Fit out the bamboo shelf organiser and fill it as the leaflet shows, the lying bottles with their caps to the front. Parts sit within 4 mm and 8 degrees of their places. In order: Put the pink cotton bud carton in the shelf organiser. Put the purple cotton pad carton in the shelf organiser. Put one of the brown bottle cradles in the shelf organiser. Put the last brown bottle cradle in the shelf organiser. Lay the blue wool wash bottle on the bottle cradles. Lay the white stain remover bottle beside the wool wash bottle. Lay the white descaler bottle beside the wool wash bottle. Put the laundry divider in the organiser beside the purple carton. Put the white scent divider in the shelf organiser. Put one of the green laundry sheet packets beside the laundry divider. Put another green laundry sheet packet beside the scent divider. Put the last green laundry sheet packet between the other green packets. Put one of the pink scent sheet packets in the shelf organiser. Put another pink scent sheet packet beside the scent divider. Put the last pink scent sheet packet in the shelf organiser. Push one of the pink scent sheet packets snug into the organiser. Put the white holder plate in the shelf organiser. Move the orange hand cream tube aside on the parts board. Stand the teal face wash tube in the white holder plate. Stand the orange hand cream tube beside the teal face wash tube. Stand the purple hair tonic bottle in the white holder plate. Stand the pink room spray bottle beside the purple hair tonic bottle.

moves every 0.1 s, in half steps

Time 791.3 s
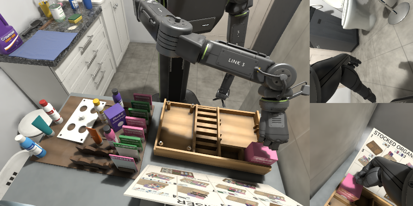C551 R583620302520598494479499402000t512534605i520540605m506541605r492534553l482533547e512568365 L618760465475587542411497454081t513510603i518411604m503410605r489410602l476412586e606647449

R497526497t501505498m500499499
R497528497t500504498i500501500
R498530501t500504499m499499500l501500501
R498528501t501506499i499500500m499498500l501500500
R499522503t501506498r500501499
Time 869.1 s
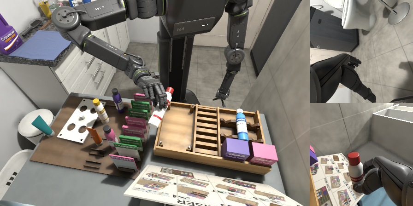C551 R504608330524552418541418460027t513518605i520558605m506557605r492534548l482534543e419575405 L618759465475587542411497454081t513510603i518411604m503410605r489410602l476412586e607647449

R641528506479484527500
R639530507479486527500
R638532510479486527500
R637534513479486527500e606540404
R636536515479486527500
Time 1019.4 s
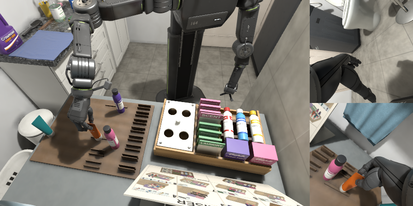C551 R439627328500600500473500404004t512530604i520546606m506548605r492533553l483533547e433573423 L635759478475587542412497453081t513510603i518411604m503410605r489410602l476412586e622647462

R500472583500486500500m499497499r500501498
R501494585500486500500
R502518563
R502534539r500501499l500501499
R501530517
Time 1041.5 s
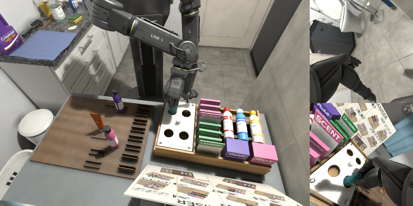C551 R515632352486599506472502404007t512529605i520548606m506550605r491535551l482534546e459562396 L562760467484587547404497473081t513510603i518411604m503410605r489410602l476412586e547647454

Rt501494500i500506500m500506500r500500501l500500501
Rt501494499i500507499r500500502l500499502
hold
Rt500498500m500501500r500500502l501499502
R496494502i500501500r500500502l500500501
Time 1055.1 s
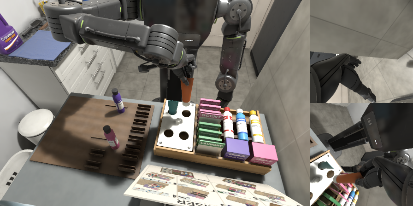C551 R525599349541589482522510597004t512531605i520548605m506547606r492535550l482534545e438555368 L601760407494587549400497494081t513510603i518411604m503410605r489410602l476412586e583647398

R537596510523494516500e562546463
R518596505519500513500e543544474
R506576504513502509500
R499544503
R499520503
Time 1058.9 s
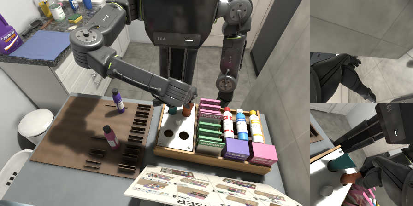C551 R529632350535594494517500598004t512531605i520548605m506547606r492535550l482534545e448572361 L601760407494587549400497494081t513510603i518411604m503410605r489410602l476412586e584647397

Rt500499500i500501500m500501500
Rt500499500i500502500m500502500
Rt500498500i500502500m500502500
Rt500497500i500503500m500503500
Rt500494500i500506500m500506500r500500501l500500501
Rt500494499i500506500m500507499r500499502
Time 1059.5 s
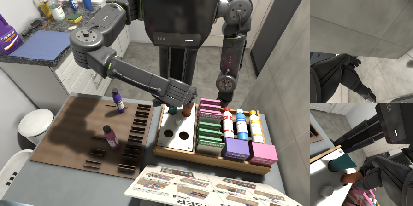C551 R529632350535594494518500598014t512526605i520554605m506552606r492535551l482534546e448572361 L601760407494587549400497494081t513510603i518411604m503410605r489410602l476412586e584647397

Ri500503500m500505499r500498503l500500502
Rt500498499l500500502
R498494501r500499502l500500502
R498474501r500500502
R496454502500502500500t501497500i500503500m500503500l500500501
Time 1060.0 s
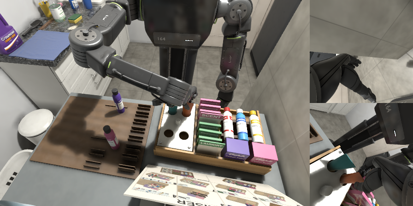C551 R529630350535594494518500598020t512523604i520555605m506556605r492533554l482534548e448572361 L601760407494587549400497494081t513510603i518411604m503410605r489410602l476412586e584647397

R487446506503508501500t500492500i500509500m500508500l500500501
R472454511503516503500t500490500i500510500m500509500e463470515
R439466516509536505500l501499501e427470533
R410478523512556508500l501499501e393468555
R388484529515570509500e374472575
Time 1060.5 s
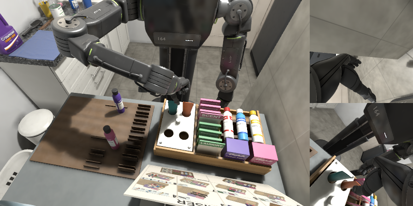C551 R518622352530595490540497591039t512513604i520566605m506565605r492533555l482533550e437566366 L601760407494587549400497494081t513510603i518411604m503410605r489410602l476412586e583647398

R380486530518574510500e372474591
R378484531518574511500e380476603
R378484531518576511500e389478614
R378486531518576511500e398482625
R380486530518576511500e412488630
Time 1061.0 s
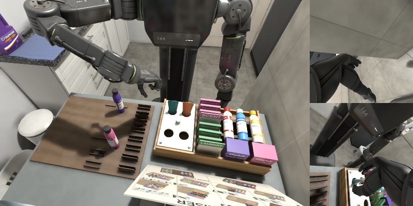C551 R491619358516598489583492555040t512513604i520566605m506565605r492533555l482533550e411560388 L601760407494587549400497494081t513510603i518411604m503410605r489410602l476412586e582647398

R380486530518576511500e423494636 Le502500499
R379486528518576511500e436502639
R379486528518576511500
R381486528517574512500
R399490524516564510500
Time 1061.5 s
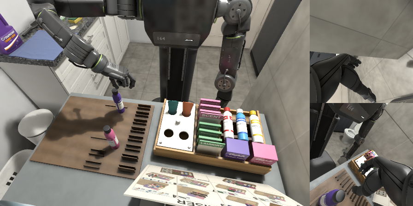C551 R465616364505600496600496501040t512513604i520566605m506565605r492533555l482533550e397562418 L601759407494587549400497494081t513510603i518411604m503410605r489410602l476412586e582647398

R422498518513552509500
R450516511508532507500
R472528506505516506500
R488526503
hold
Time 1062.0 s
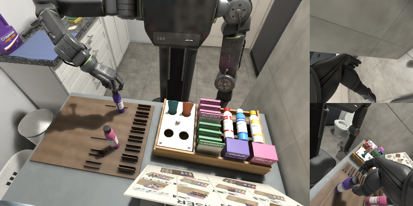C551 R455620366501600501598500482040t512513604i520566605m506565605r492533555l482533550e395567430 L601759407494587549400497494081t513510603i518411604m503410605r489410602l476412586e582647398

hold
hold
R501498502
hold
hold
R503498501
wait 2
R504512500
R504526500497500499500
R505534502
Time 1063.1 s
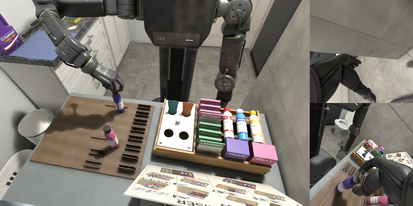C551 R456622365500600500598500482040t512513604i520566605m506565605r492533555l482533550e395567429 L601759407494587549400497494081t513510603i518411604m503410605r489410602l476412586e582647398

R503532503
R502520504
hold
hold
Rt500503500i500497500m500497500
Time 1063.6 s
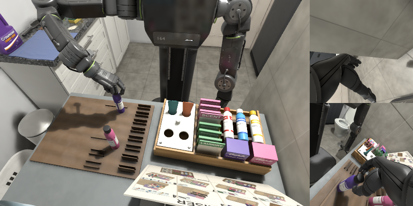C551 R456626366501600500598499482040t512513604i520566605m506565605r492533555l482533550e394568429 L601759407494587549400497494081t513510603i518411604m503410605r489410602l476412586e582647398

Rt500505500i500495500m500495500
Ri500495500
Rt500504500i500495500m500495500
Rt500504500i500495500m500495500
Ri500495500m500495500
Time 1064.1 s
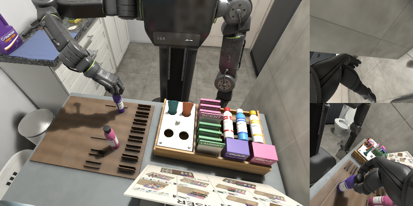C551 R456626366501600500598499482026t512519604i520558605m506557605r492533555l482533550e394568429 L601759407494587549400497494081t513510603i518411604m503410605r489410602l476412586e582647398

Rt500504500i500495500m500495500
Rt500504500i500495500m500495500
Rt500504500i500494500m500495500
Rt500499500i500494500m500499500
Rt501504499i500498499m499498499
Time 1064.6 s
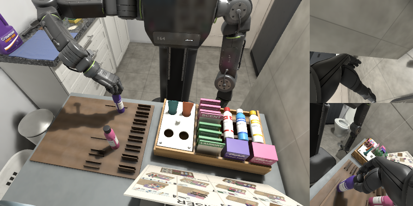C551 R456626366501600500598499482020t512520605i520552606m506553606r492533555l482533550e394568429 L601759407494587549400497494081t513510603i518411604m503410605r489410602l476412586e582647398

Rt501512497i499496498m499495498r500501498l500500498
Rt502518495i499495497m499493497r500500497
Rt501513497i499495498m500495498l501500498
R503496501t501513497i499493498m500494497r500500498l501500498
R504478500m500493497r500500498
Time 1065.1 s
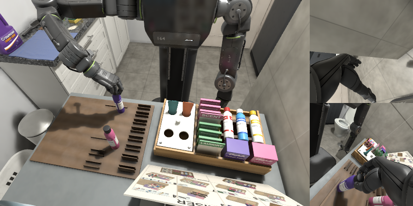C551 R456626365501600500598499482017t513523604i520553605m505552605r492534552l483533547e394568429 L601759407494587549400497494081t513510603i518411604m503410605r489410602l476412586e582647398

R507458497r500500498l500500498
R526448484t501514496r500500498l500500498
R547450468r500500498
R572456450t501516495i498492497m500492497r500500498l500501498
R590460437500502500500t501518494i498491497r500501498
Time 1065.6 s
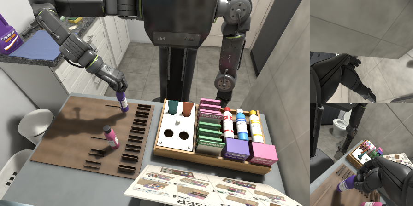C551 R464616359500600500598500482017t513523604i520552605m505552605r492533549l482533544e396563421 L601759407494587549400497494081t513510603i518411604m503410605r489410602l476412586e582647398

R598462431m500491496
R602462430l500501499e552448382
R604462429t501517495r500501499e559450388
R604462429e568454393
R604462429497502499500e573462399
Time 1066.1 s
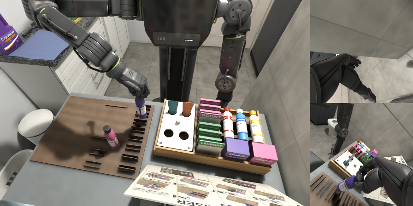C551 R486609344500600500598500482017t512523604i520552605m506552605r492535548l482534543e407553397 L601760407494587549400497494081t513510603i518411604m503410605r489410602l476412586e583647398

R601462428e579466407 Le498500501
R599462429r499501499l500501500e582472415
R597466432497502499500e584478423
R584484442e573490434 Le500500500
R565506455e558500449
